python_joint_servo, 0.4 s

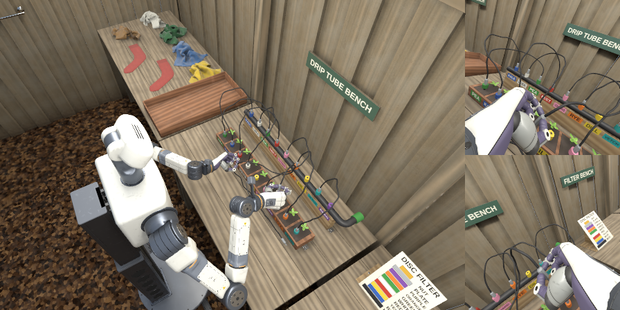R joints 21 33 -23 135 1 -80 106, 555 -176 1144, 68 53 -50, 66 -75 10, 1, tips 19 35 106, 19 56 108, 6 45 62, -10 43 56, -22 42 50. L joints 14 35 -54 126 -35 -68 136, 509 86 1006, 70 -57 -44, -68 -72 -15, 1, tips 17 -35 106, 19 -56 108, 6 -45 62, -10 -43 56, -22 -42 50. Torso joints 784. Base. Camera 78 -638 2204, 29 53 -80, 87 -49 -1
right.servo_j([0.368, 0.579, -0.408, 2.365, 0.016, -1.392, 1.853])
right.gripper.move(0.001)
right.move_thumb(0.019, 0.035, 0.106)
right.move_index(0.019, 0.056, 0.108)
right.move_middle(0.006, 0.045, 0.062)
right.move_ring(-0.010, 0.043, 0.056)
right.move_little(-0.022, 0.042, 0.050)
left.servo_j([0.243, 0.608, -0.946, 2.205, -0.619, -1.186, 2.366])
left.gripper.move(0.001)
left.move_thumb(0.017, -0.035, 0.106)
left.move_index(0.019, -0.056, 0.108)
left.move_middle(0.006, -0.045, 0.062)
left.move_ring(-0.010, -0.043, 0.056)
left.move_little(-0.022, -0.042, 0.050)
torso.move(0.784)
base.move(0.000, 0.000, 0.000)

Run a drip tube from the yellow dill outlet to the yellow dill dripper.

right.servo_j([0.604, 0.434, -0.418, 2.135, 0.034, -1.363, 1.838])
right.gripper.move(0.000)
right.move_thumb(0.020, 0.050, 0.098)
right.move_index(0.022, 0.041, 0.098)
right.move_middle(0.006, 0.046, 0.063)
right.move_ring(-0.011, 0.044, 0.056)
left.servo_j([0.232, 0.483, -0.934, 2.090, -0.699, -1.177, 2.472])
left.gripper.move(0.000)
left.move_thumb(0.019, -0.047, 0.101)
left.move_index(0.021, -0.043, 0.099)
left.move_middle(0.006, -0.045, 0.063)
left.move_ring(-0.011, -0.043, 0.056)
